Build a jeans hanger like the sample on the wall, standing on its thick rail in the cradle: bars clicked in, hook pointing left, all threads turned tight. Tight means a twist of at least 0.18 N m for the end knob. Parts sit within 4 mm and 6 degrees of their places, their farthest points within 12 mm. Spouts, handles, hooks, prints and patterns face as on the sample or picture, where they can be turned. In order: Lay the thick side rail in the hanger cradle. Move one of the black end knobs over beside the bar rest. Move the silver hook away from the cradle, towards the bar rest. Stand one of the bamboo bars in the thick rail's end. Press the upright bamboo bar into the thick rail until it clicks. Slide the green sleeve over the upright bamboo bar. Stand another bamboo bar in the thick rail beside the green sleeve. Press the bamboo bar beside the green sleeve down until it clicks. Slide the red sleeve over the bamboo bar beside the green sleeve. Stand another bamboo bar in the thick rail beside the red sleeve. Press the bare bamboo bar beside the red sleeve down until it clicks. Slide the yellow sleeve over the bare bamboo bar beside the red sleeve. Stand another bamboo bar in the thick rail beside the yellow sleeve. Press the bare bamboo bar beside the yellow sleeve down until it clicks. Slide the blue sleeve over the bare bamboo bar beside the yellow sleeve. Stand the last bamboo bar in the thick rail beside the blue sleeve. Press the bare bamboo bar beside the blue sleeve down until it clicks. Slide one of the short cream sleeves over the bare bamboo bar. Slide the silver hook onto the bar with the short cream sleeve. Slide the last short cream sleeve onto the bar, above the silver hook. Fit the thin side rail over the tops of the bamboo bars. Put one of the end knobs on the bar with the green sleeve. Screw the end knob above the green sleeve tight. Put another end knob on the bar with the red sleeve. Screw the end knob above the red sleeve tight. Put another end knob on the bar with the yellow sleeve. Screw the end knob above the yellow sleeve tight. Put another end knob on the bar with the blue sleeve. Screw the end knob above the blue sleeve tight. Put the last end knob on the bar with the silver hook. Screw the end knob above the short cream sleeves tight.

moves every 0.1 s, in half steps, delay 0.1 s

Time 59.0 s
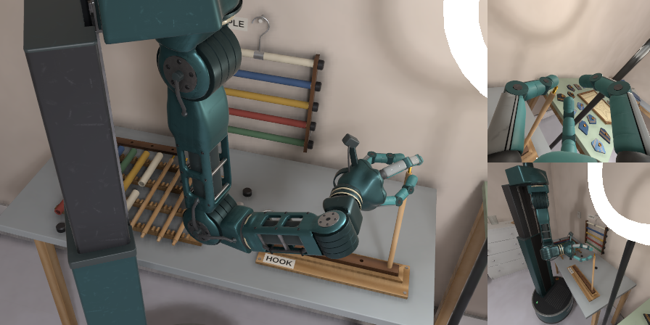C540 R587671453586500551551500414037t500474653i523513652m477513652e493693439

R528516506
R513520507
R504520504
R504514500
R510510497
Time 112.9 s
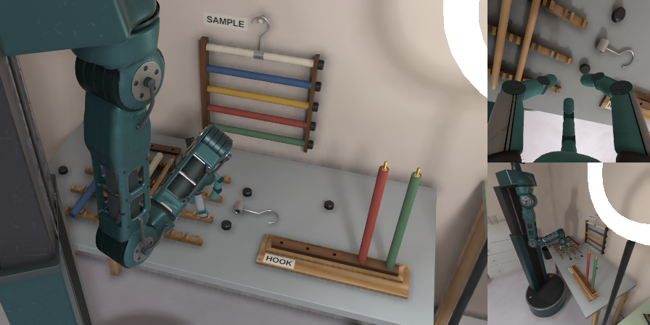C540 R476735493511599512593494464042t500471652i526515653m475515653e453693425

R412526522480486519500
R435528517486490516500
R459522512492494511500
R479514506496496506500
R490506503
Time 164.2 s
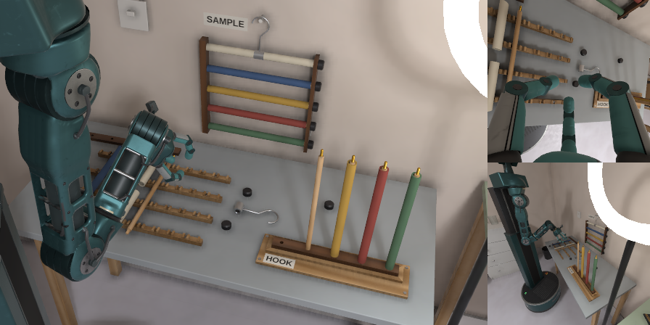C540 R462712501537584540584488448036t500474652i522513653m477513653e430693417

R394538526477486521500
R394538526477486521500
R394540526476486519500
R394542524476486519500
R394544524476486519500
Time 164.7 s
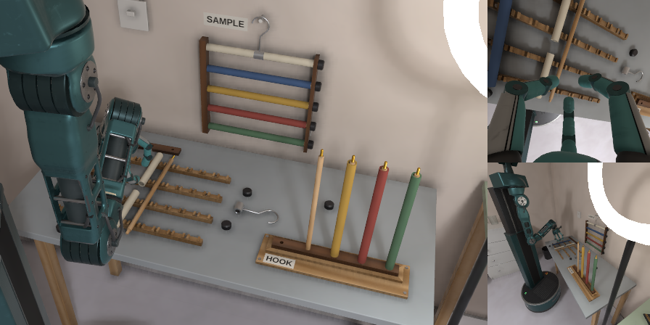C540 R437721506520595525591492459036t500474652i522513653m477513653e434693425

R395548523476488519500
R400550523476488519500
R413552519479490517500
R429550515485492514500
R452538511491494509500
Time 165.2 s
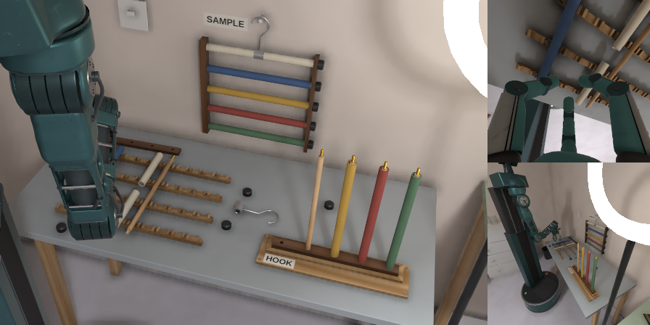C540 R409735511504600504596498470036t500474652i522513653m477513653e432692441

R471524505495496507500
R487512502
hold
hold
hold
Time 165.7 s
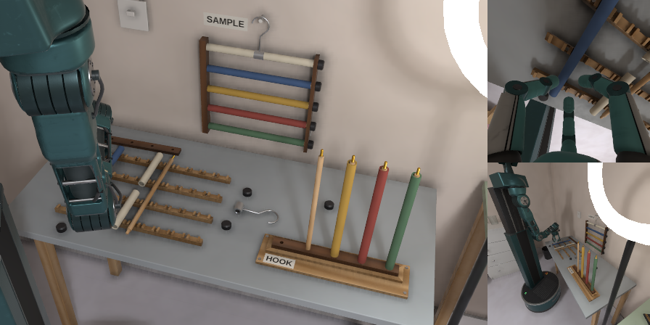C540 R403740512500600500596500473036t500474652i522513653m477513653e431692443

R500506500
R498516501
R498530501
R500538500
R500542500
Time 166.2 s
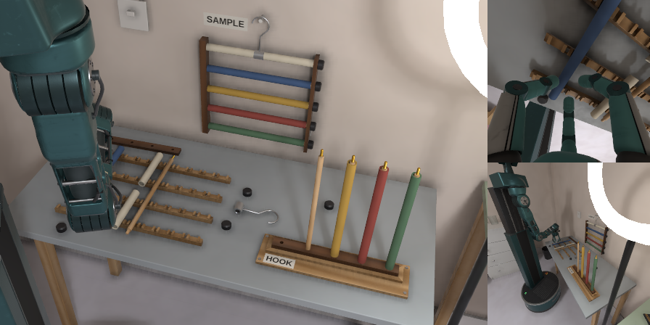C540 R403744513500600500596500473036t500474652i522513653m477513653e431692443

R500540500
R500532500
R500520500
R500510500
hold
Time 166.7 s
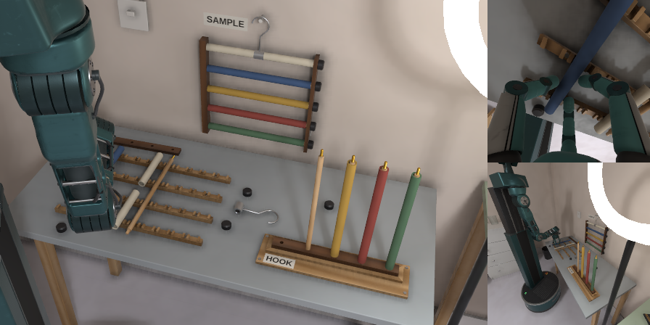C540 R403752513500600500596500473036t500474652i522513653m477513653e431692443

hold
hold
Rt500505502i495497501m504498501
R500500500499500498500
Rt500505501i494497499m505497500
Rt500507500i493496498m506496499
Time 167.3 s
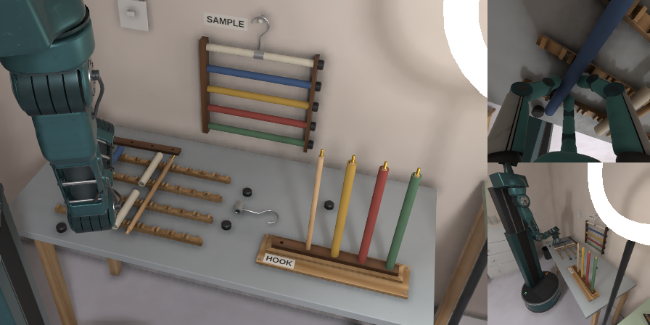C540 R403752513500600500596500473029t500477655i519511654m480512654e431692443

Rt500507500i491495497m507496498
Rt500508499i491495496m507496497
Rt500512497i491495496m508495497
Rt500516494i492495496m508495497
Rt500517492
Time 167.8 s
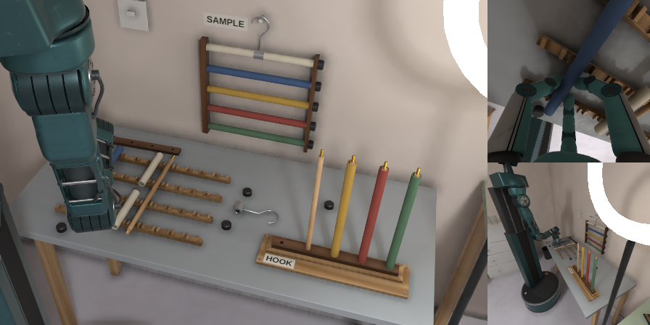C540 R403752513500600500596500473022t500478656i515509652m484509653e431692443

hold
hold
hold
R500490500
R500476500
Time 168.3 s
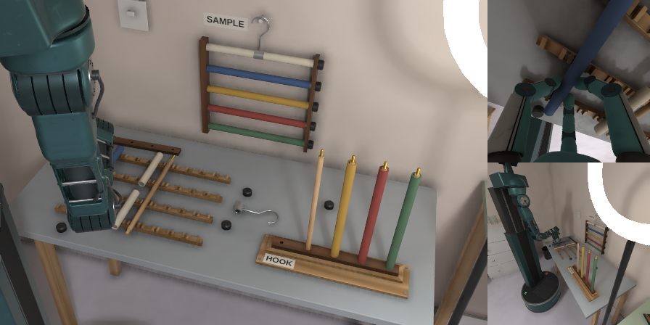C540 R403752512500600500596500473022t500479655i515509652m484509653e431692443

R500456500
R506442499502500499500
R525432496507502496500
R549428491512506492500
R574432487516510487500
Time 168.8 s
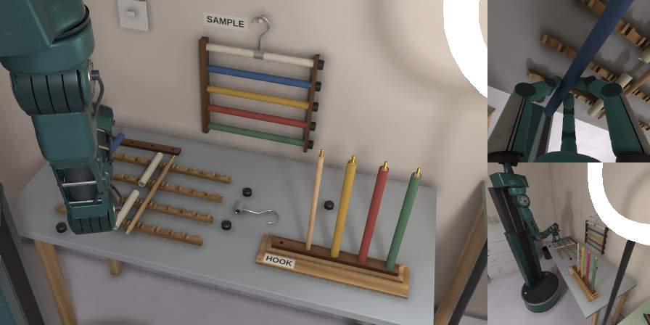C540 R406739512502600503596499472022t500479655i515509652m484509653e432692442

R589438485521510485500
R597446483523510484500
R598450482522512482500
R601454483522512482500
R601456483524512481500
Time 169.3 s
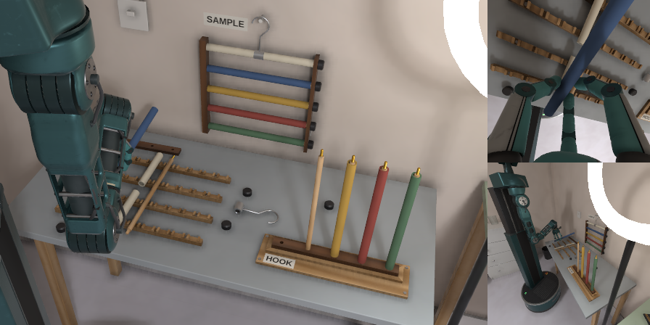C540 R432722508517596523592493461022t500479655i515509652m484509653e434693428

R602458480524514481500
R602458480523514479500
R602458480523514479500
R602458480525514478500
R602458480525514478500
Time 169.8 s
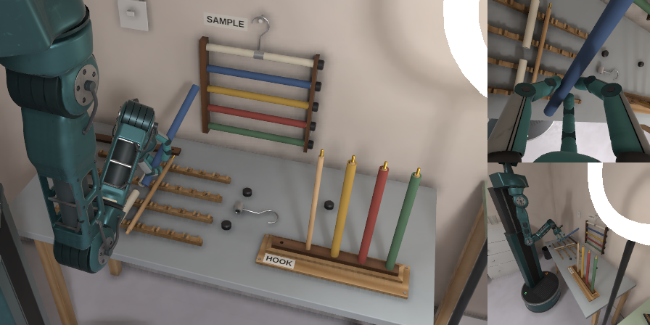C540 R459711504535585540585489448022t500479655i515509652m484509653e431693419

R601458478525514478500
R599456479523514479500
R598454478523514479500
R597452476524516477500
R596450472524516477500
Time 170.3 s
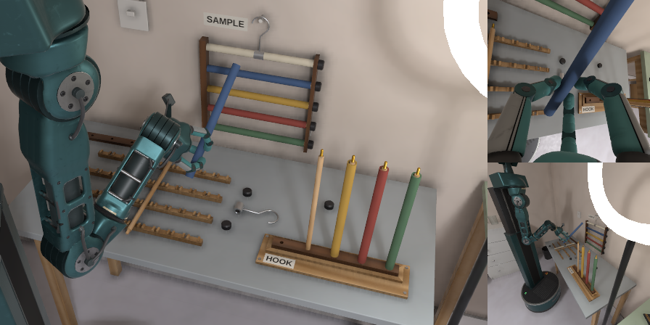C540 R486699499555567551576487436022t500479655i515509652m484509653e427693419

R592446469522516478500
R589442469522516478500
R586440466522516478500
R584438462522516478500
R581434461522518478500
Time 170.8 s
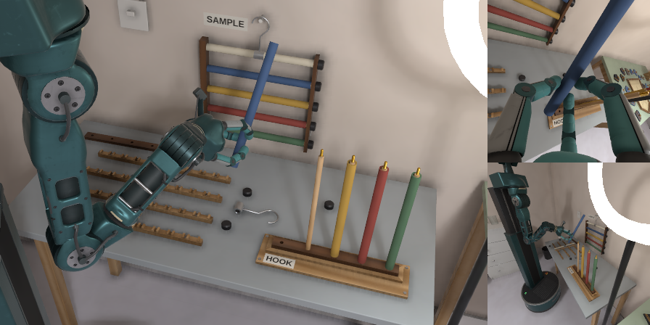C540 R507685492571546554565488425022t500479655i515509652m484509653e428693423

R579432461522518478500
R575434458521518479500
R578434454521518479500
R578436454522518478500
R578442454522518478500
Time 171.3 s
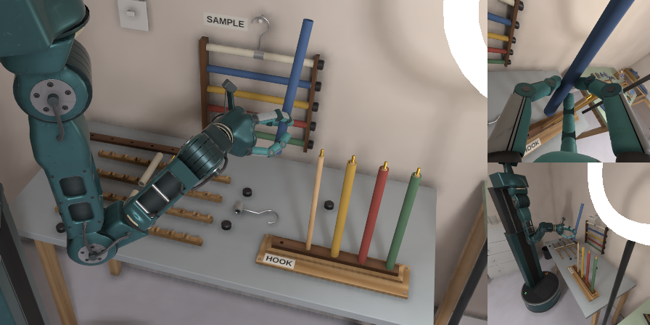C540 R527667481585521548551493414022t500479655i515509652m484509653e435693426

R572456457521518479500
R563472461518516482500
R546490470512512487500
R529500481507508492500
R514502493
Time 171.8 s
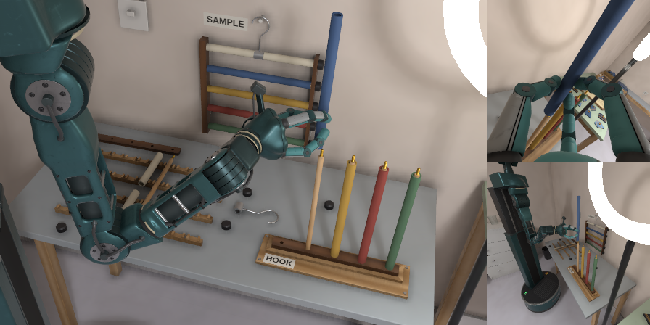C540 R544659471592502539539499408022t500479655i515509652m484509653e441693427

hold
R500500500
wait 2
R500502500
R499506498503500501500
R499512498
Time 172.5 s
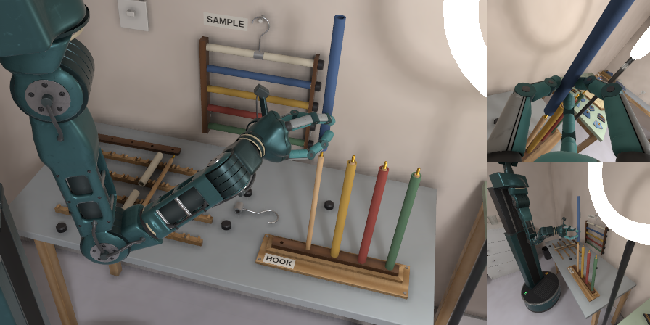C540 R545660470593500538538501407022t500479655i515509652m484509653e441693427

R500518500
R500524500
R500528500
R500526500
R500522500
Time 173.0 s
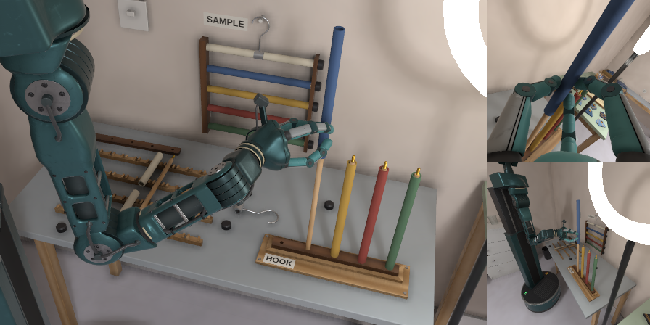C540 R545665470593500538538501407022t500479655i515509652m484509653e439693426

R500514500
R500506500
hold
hold
R500510500
R500526500
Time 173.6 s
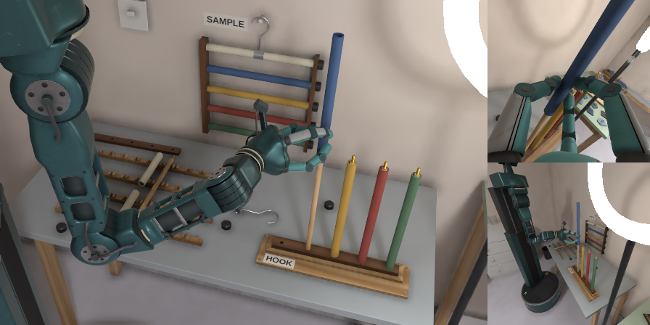C540 R545668470593500538538501407022t500479655i515509652m484509653e437693426

R500550500
R500572500
R500594500
R500608500
R500614500
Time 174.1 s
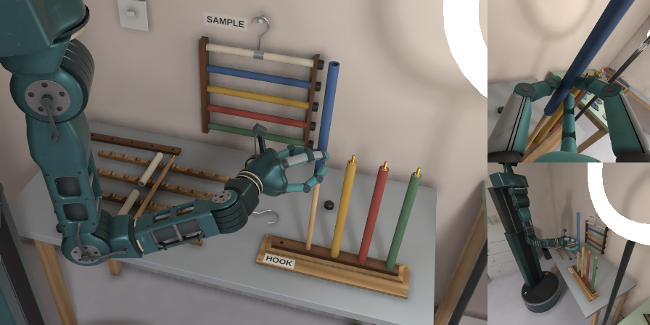C540 R545685470593500538538501407022t500479655i515509652m484509653e433693426

R500616500
R500614500
R500612500
R500612500
R500612500
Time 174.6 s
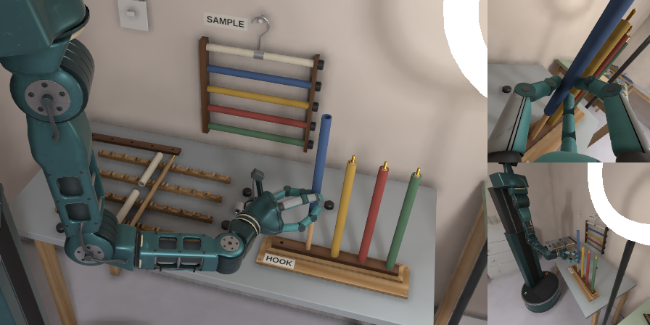C540 R545717470593500538538501407022t500479655i515509652m484509653e437693426

R500600500
R500584500
R500560500
R500540500
hold
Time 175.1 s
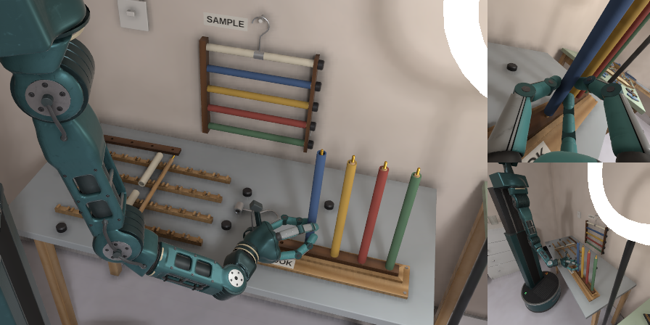C540 R545735470593500538538501407022t500479655i515509652m484509653e447692427

R500508500
hold
R500500500
Rt500508498i494497498m501500500
Rt500503499i498499499
Rt500500499i501500500m500500499
